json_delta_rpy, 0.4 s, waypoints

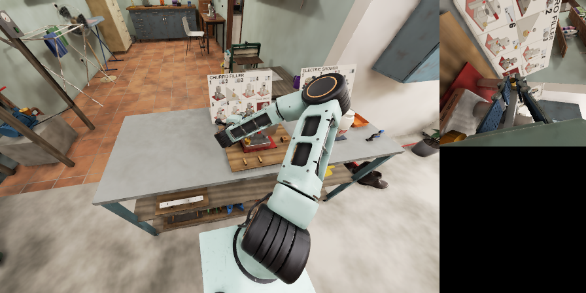R 630 -134 143, 78 -55 -28, 34 0 94, 14. Base. Camera -3 120 655, 64 -12 -75, -19 -98 0

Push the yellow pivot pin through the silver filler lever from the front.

{"arm": {"position": {"x": 0.3, "y": -8.8, "z": -0.1}, "rotation": {"roll": 0.0, "pitch": 0.0, "yaw": -0.1}, "grip": 0.05}, "base": {"forward": 0.0, "left": -0.1, "turn_left": 0.0}}
